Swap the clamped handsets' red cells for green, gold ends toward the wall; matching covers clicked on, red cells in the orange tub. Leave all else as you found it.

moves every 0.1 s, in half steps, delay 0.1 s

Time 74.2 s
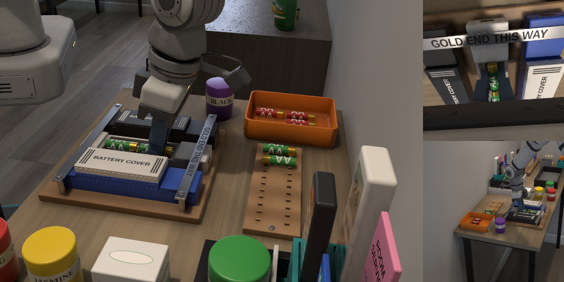C532 R480590380480598504480500402013e444467422

R500500500501500498505
hold
hold
R500498500
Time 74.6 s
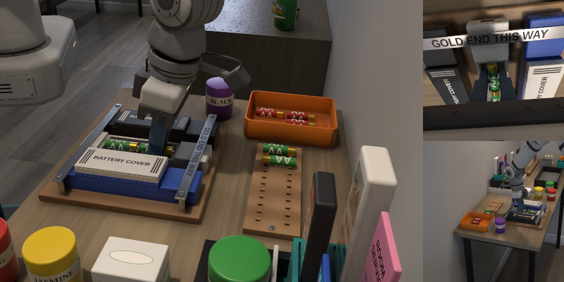C532 R480590380480598504480500402017e444467423

R500492500
R500484500
R500474500
R499468497498500499539
R493458487497500496500
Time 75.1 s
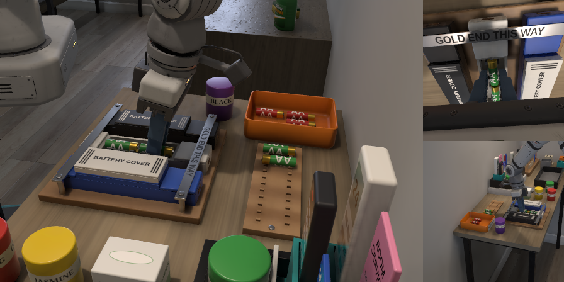C532 R480586380480598504480500402018e443465423

R482458474499500490500
R466470449497500480500
R455486432494500474500
R462498440495500477500
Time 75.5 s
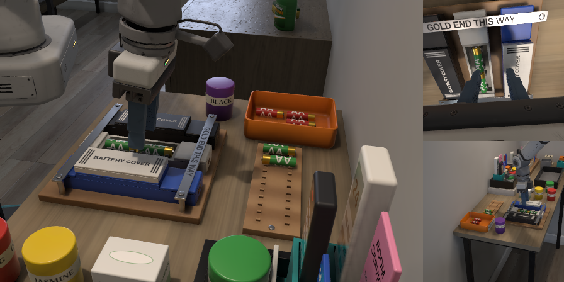C532 R475579372491600502480500402044e435461424

R477502462496500486500
R492502482498500495500
hold
R500500500
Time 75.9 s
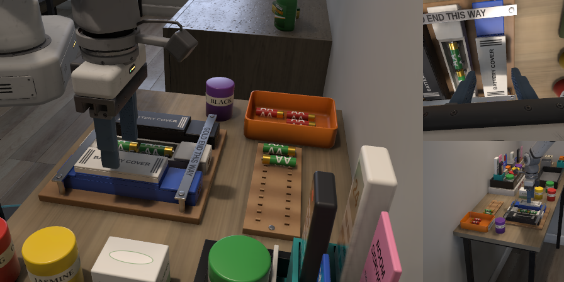C532 R471579364500600500480500402056e429459421

hold
R500502500
R500510500
R502518501
